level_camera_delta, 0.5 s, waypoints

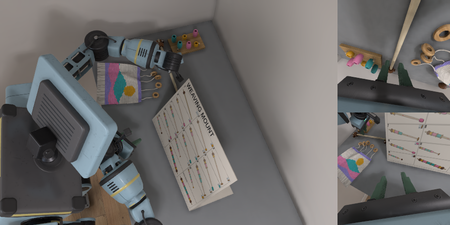R -94 1309 518, 46 70 55, 76 0 -65, 40. L 38 1385 927, -8 82 57, -95 11 -28, 24. Base. Camera 1440, 3 90 43, 100 -3 0

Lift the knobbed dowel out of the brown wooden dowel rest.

R500500500 L502534503500499500500 B500500500
